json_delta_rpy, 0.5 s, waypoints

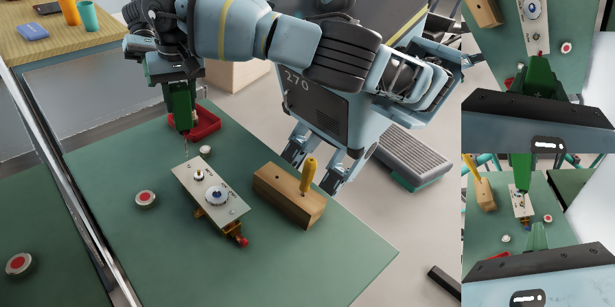R 493 -225 1099, 31 77 -55, 94 -15 31, 0. L 503 -55 1124, -1 1 -100, 93 -37 -1, 42. Base. Camera 767 456 1517, -45 -56 -69, -79 61 2

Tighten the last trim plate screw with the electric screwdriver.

{"right": {"position": {"x": -0.1, "y": 0.1, "z": -0.5}}, "left": {"position": {"x": 0.0, "y": -1.2, "z": -21.6}, "grip": 0.27}}
